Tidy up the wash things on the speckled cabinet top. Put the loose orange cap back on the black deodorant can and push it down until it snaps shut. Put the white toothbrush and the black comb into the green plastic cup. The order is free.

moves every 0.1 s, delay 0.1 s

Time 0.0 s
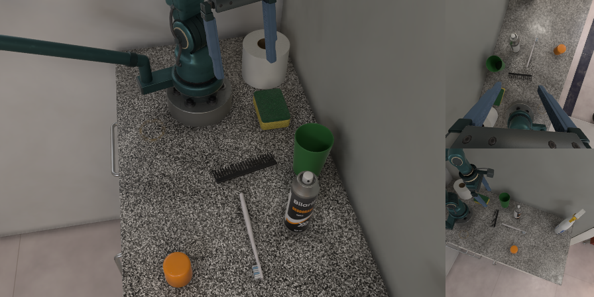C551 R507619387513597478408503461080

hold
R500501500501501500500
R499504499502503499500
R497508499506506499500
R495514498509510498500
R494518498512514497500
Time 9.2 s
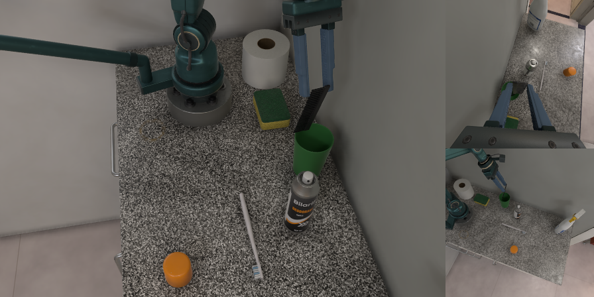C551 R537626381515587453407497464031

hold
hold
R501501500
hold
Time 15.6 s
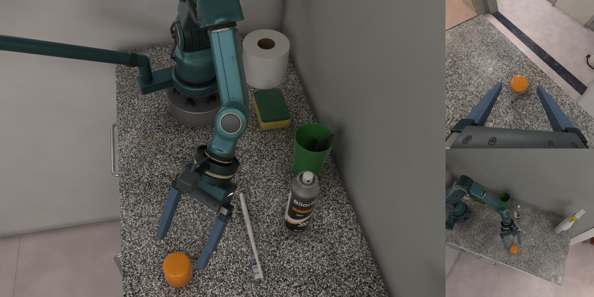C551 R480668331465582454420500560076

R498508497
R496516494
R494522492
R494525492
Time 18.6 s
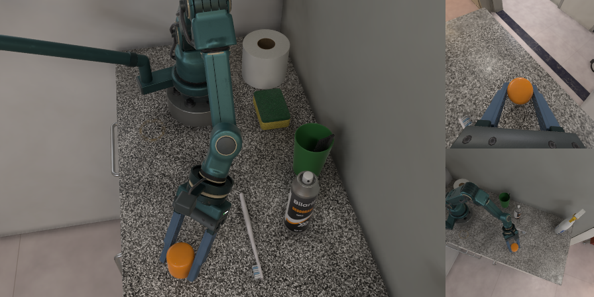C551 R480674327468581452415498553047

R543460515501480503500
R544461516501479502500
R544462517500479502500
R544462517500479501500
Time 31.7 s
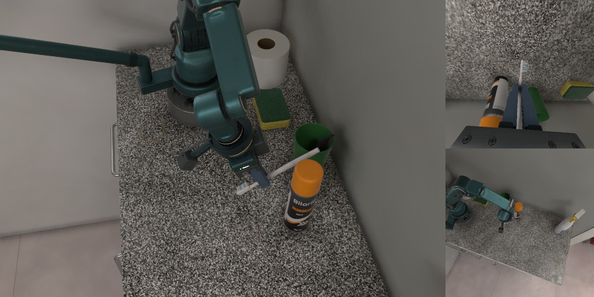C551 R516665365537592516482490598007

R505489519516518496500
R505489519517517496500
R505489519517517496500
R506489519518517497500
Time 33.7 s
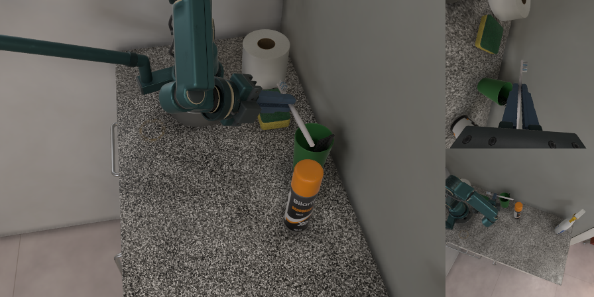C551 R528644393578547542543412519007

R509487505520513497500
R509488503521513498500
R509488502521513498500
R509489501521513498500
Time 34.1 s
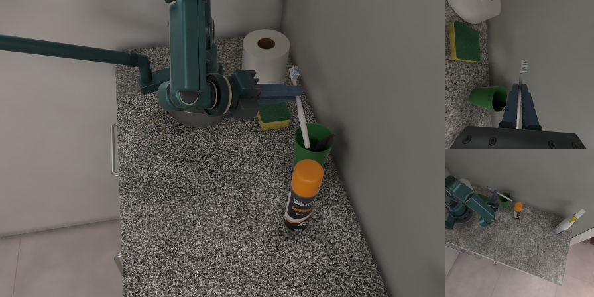C551 R532640395585535539542409491007

R508489500521513498500
R508489499521513498500
R508489499521513498500
R508489498521512498500
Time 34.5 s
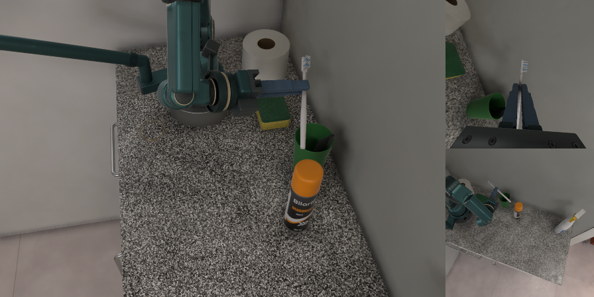C551 R534636395591525533536414463007

R507490497521512498500
R507490497521511498500
R507491496521511497500
R508490496522511497500
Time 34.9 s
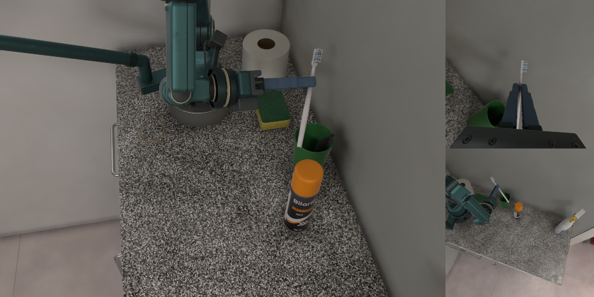C551 R537633394596516525528426439007

R508490495522511496500
R508490494522511496500
R508491494522510495500
R509491493522510495500
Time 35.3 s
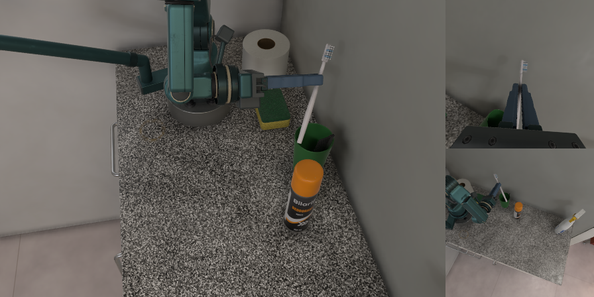C551 R540629393599507515516443419007

R509491493522509494500
R509492492522509494500
R509493491522509494500
R509495489522509494500
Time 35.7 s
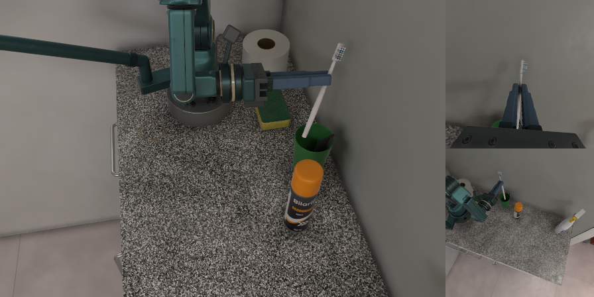C551 R543626390600498505504465406007

R509498488522509494500
R509501487520508495500
R508504488517507496500
R505504491511505498500
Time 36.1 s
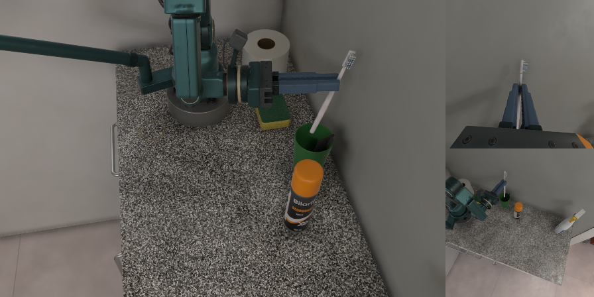C551 R546626386600492494493489401007

hold
hold
hold
R501501499502501500500
R501502498503501499500
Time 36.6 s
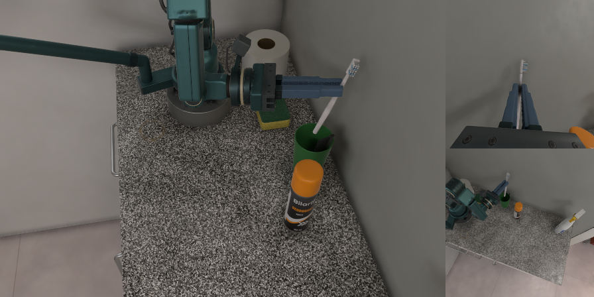C551 R547627385599492490490497401007

R501502498503501499500
hold
hold
hold
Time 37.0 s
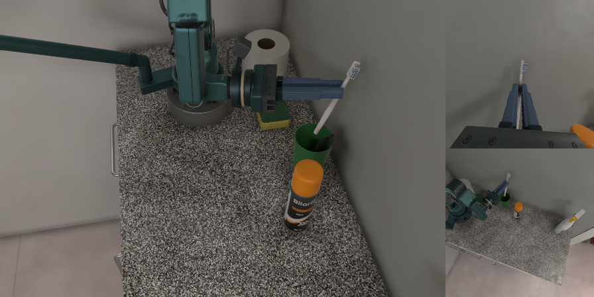C551 R547627384599491489489500401007

R500505500
R499510500
R497521500
R496530500
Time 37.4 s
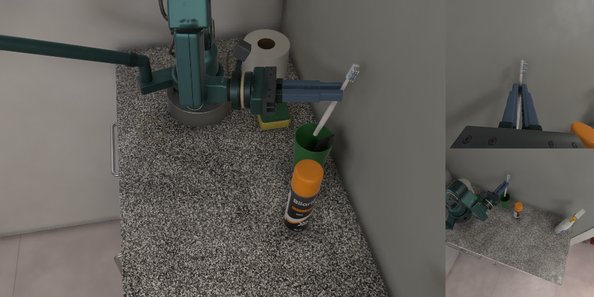C551 R547629384599491489489500401007

R495537501
R495539501
R495538501
R496535501
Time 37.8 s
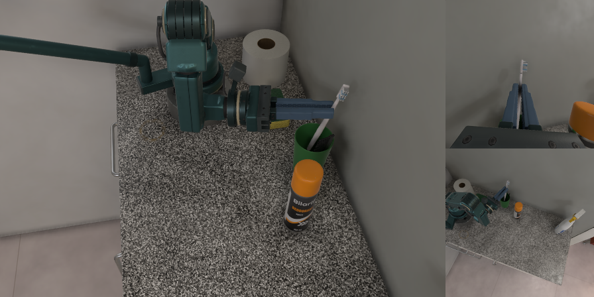C551 R545641384599491489489500401007

R496531501
R497527501
R497521500
R498516500
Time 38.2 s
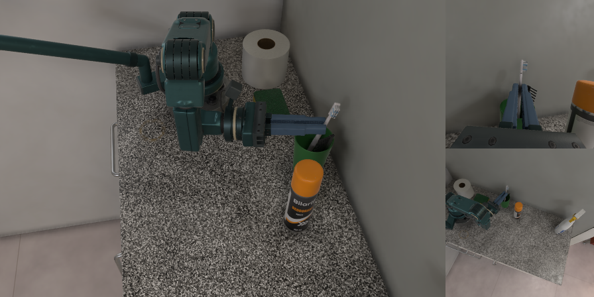C551 R544651385599491489489500401007

hold
hold
R500501500
R500501500
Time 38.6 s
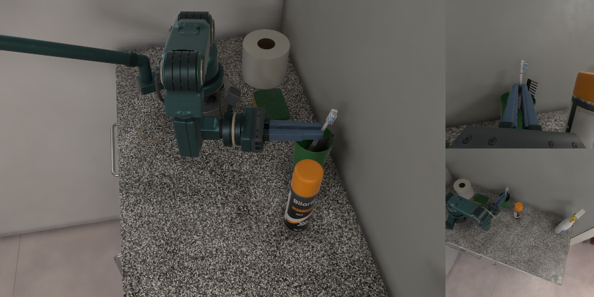C551 R544654385599491489489500401007

hold
hold
R500500500500500500520
hold
hold
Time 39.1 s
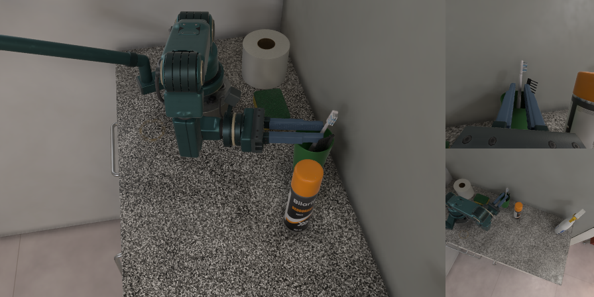C551 R544654385599491489489500401026

hold
R498499500
R494497501
R486493502
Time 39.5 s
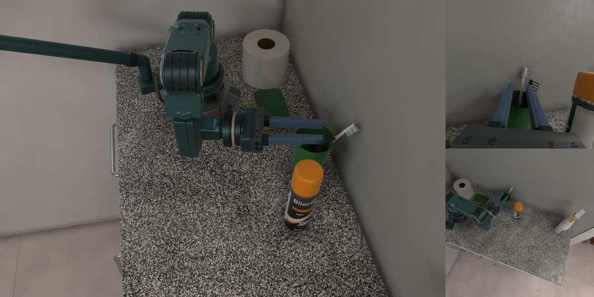C551 R543654385599491489489500401027

R477488503
R468483504500500500503
R462479505500500500503
R461479505500500500540
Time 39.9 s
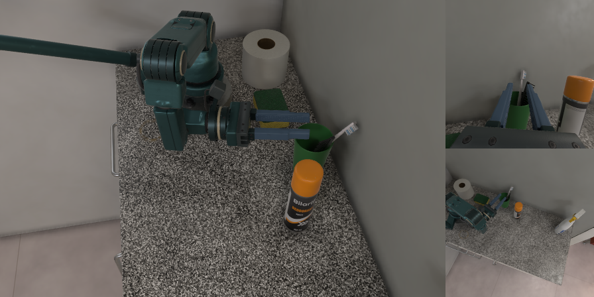C551 R535650385599491488488500401030

R464481505
R471485505
R479489504
R488493502
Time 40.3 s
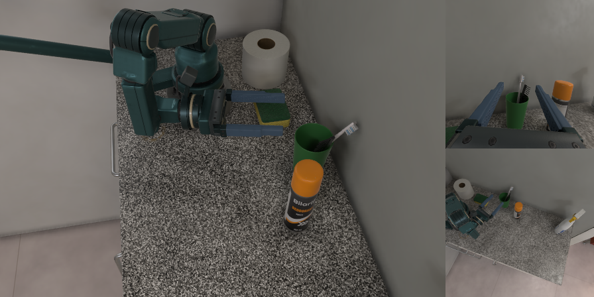C551 R524644387599492488488500401070

R494497501
hold
hold
hold
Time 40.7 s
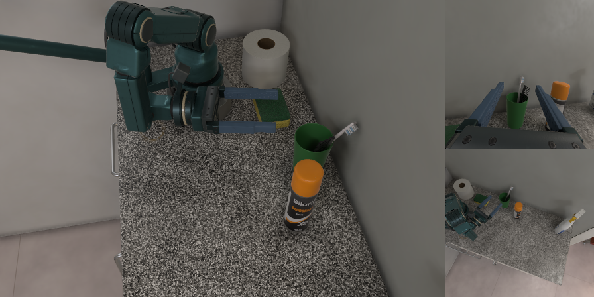C551 R522643387599492489488500401070

hold
hold
hold
hold
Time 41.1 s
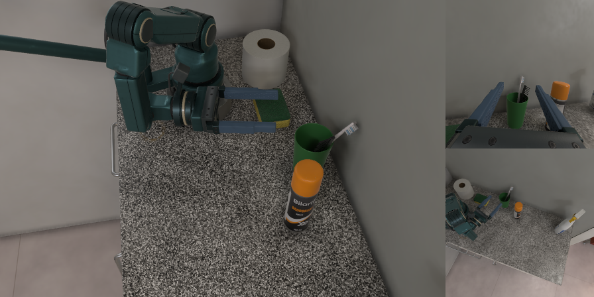C551 R522643387599491489488500401070

hold
hold
hold
hold
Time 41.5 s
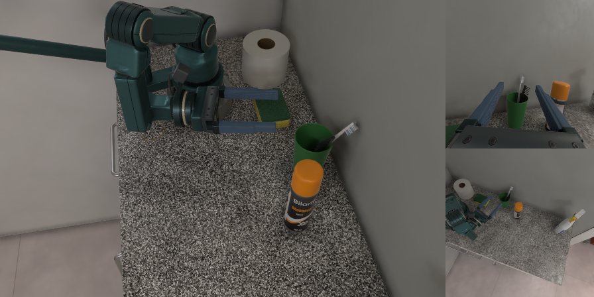C551 R522643387599491489488500401070

done
